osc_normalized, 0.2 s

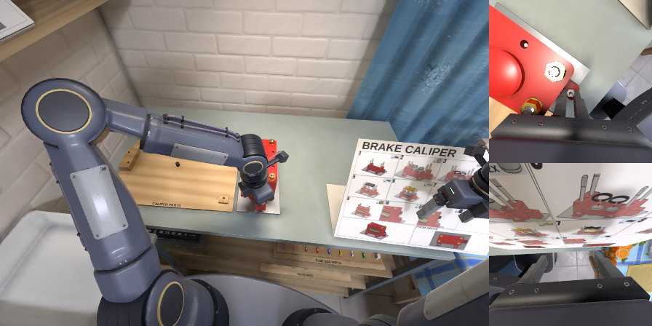R 382 -420 967, 0 1 -100, 12 -99 -1, 92. L 381 38 891, 10 -13 -99, -80 -61 0, 13. Base. Head 12 50. Camera 47 15 1462, 62 13 -77, 20 -98 0

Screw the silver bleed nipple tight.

[0.000, 0.000, 0.000, 0.000, 0.000, 0.000, -0.67, 0.000, 0.000, 0.000, -0.001, 0.001, 0.007, 0.50, 0.000, 0.000, 0.000, 0.000, 0.000]
